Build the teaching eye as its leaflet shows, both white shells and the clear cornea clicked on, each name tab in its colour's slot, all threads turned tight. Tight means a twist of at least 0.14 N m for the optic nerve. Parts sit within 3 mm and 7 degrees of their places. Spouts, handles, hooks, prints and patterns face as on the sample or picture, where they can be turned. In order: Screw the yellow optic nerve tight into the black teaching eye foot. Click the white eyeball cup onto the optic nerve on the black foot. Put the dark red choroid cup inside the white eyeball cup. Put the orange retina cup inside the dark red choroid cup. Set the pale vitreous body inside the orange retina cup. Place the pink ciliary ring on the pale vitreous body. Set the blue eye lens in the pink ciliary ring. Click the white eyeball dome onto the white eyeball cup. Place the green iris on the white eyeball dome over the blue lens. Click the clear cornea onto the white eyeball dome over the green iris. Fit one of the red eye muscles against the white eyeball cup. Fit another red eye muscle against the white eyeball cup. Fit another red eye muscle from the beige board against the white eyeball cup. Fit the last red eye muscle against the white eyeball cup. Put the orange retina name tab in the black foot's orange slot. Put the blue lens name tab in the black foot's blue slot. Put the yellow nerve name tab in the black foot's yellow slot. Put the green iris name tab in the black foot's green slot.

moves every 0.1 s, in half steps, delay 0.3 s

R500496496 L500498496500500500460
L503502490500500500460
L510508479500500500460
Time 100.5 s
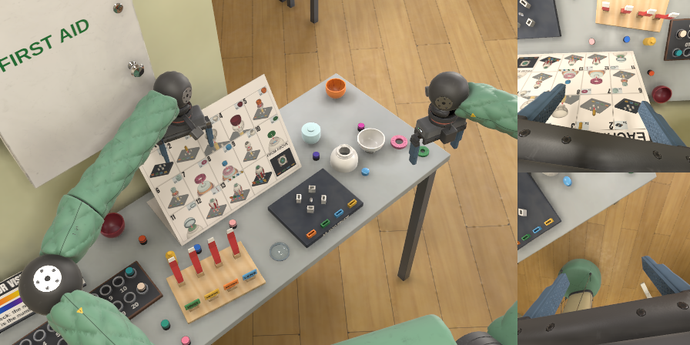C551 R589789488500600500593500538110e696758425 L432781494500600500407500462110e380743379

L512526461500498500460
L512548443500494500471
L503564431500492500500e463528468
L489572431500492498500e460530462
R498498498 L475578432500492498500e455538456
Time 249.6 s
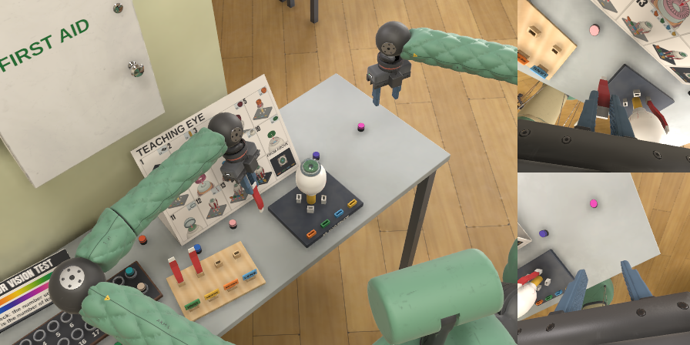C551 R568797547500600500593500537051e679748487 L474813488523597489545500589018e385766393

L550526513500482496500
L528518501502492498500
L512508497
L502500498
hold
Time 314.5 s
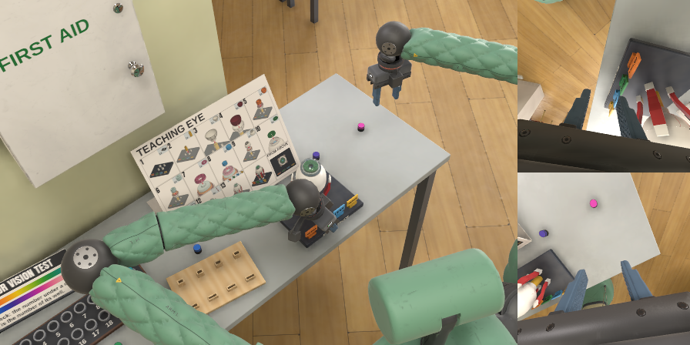C551 R568797547500600500593500537051e679748487 L521828464532591525438500579040e389763400

hold
hold
hold
hold
hold
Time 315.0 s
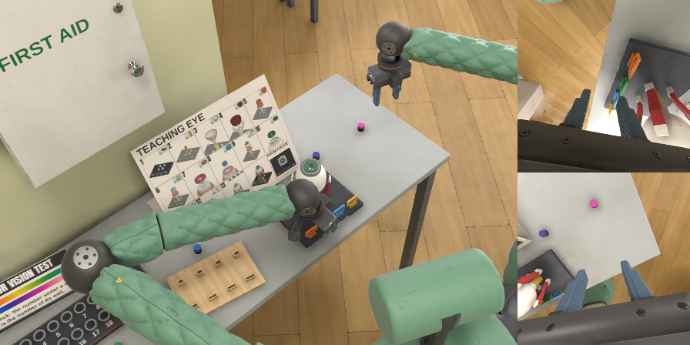C551 R568797547500600500593500537051e679748487 L521828464532591525438500579040e389763400

done
